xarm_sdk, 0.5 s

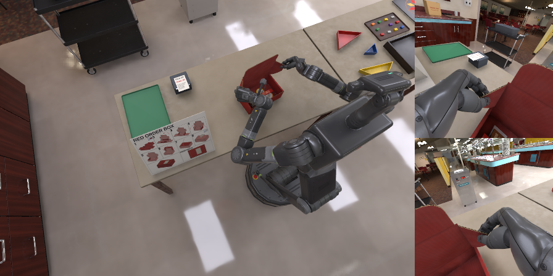R 515 -161 196, 55 47 -68, 67 -74 3, 2, tips 15 41 125, 21 55 126, 4 60 126, -13 55 121, -28 53 109. L 508 144 195, 59 -42 -68, -60 -80 -3, 0, tips 15 -41 124, 21 -56 125, 4 -56 126, -12 -51 122, -28 -53 110. Base. Camera -36 659 1309, 32 -15 -94, -50 -86 -3
right.set_servo_cartesian([515.0, -160.6, 195.8, 177.3, -46.8, 44.3])
right.set_gripper_position(14)
right.move_thumb(15.3, 40.8, 125.3)
right.move_index(21.2, 55.4, 126.2)
right.move_middle(4.0, 59.5, 125.5)
right.move_ring(-12.7, 55.1, 121.3)
right.move_little(-27.6, 53.5, 109.3)
left.set_servo_cartesian([507.9, 143.7, 194.7, -177.6, -46.8, -38.7])
left.set_gripper_position(0)
left.move_thumb(15.4, -40.9, 124.4)
left.move_index(21.2, -55.9, 124.7)
left.move_middle(4.1, -55.7, 125.5)
left.move_ring(-12.4, -51.5, 121.7)
left.move_little(-27.8, -52.6, 109.5)
base.move(0.0, 0.0, 0.0)

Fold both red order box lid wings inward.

right.set_servo_cartesian([510.0, -153.7, 195.3, 177.8, -47.0, 39.4])
right.set_gripper_position(1)
right.move_thumb(17.3, 61.9, 115.8)
right.move_index(20.2, 44.3, 120.8)
right.move_middle(4.0, 52.2, 122.5)
right.move_ring(-12.1, 49.9, 120.0)
right.move_little(-27.5, 52.7, 109.3)
left.set_servo_cartesian([505.9, 138.2, 194.8, -178.2, -47.1, -35.2])
left.move_thumb(17.5, -59.8, 116.0)
left.move_index(20.2, -45.9, 121.7)
left.move_middle(4.1, -49.6, 122.5)
left.move_ring(-12.4, -48.2, 120.8)
left.move_little(-27.8, -52.4, 109.5)
